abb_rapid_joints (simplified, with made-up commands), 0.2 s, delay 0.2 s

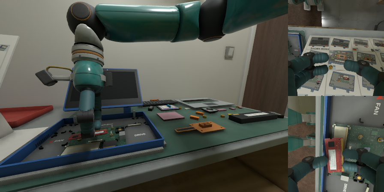R joints 115 35 -80 98 106 -84 78, 394 37 48, -21 1 -98, 97 16 -21, 24, tips 0 -22 130, 12 18 131, -12 18 130. L joints 108 104 -52 119 119 -108 -42, 371 342 249, 0 1 -100, 1 100 1, 24, tips 0 22 129, 12 -20 131, -12 -20 130. Torso joints 400. Base. Camera 188 -24 163, 95 -25 -18, -25 -97 0
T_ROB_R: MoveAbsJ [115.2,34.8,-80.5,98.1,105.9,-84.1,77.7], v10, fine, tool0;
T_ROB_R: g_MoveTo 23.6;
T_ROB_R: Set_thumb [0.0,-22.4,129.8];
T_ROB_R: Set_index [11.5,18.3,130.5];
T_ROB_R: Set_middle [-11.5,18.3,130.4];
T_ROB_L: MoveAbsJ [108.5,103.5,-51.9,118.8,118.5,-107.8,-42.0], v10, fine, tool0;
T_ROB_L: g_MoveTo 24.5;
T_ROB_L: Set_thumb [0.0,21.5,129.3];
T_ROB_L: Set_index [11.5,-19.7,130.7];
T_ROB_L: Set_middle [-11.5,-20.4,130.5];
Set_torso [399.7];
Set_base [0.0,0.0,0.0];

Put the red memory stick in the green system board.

T_ROB_R: MoveAbsJ [114.8,31.1,-81.6,94.5,105.3,-82.4,86.8], v80, fine, tool0;
T_ROB_R: g_MoveTo 9.0;
T_ROB_R: Set_thumb [0.0,-18.6,128.3];
T_ROB_R: Set_index [11.5,16.1,130.1];
T_ROB_R: Set_middle [-11.5,15.4,129.4];
T_ROB_L: MoveAbsJ [108.4,103.6,-52.0,118.8,118.6,-107.7,-42.0], v10, fine, tool0;
T_ROB_L: g_MoveTo 24.3;
T_ROB_L: Set_thumb [0.0,22.1,129.3];
T_ROB_L: Set_index [11.5,-19.6,130.8];
T_ROB_L: Set_middle [-11.5,-20.3,130.5];
